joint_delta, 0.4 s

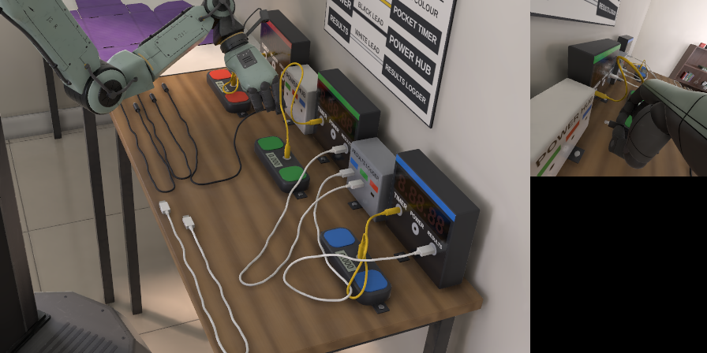R joints -72 22 86 -50 -106 106, 411 463 845, 31 16 -94, 72 -68 12, 0, tips 23 44 129, 25 67 131, 9 54 76, -14 52 67. Torso joints 620. Base. Camera 1005 -902 1702, -34 75 -57, 90 43 4

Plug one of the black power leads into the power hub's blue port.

R503506462503517527501t504528481i506473480m500500500r500500500 B500500500
